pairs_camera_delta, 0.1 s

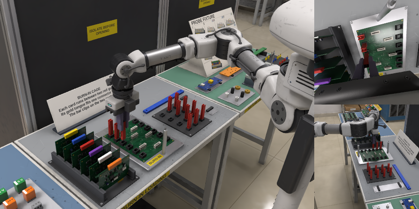R -117 72 1099, -4 85 52, 65 -37 66, 14. Base. Camera 737, 5 -85 -52

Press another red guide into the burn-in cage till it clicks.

position x=+0 y=+4 z=+3 rotation rx=+0.0 ry=-0.1 rz=+0.1 grip=-14 | base forward=+0 left=+0 turn_left=+0.0
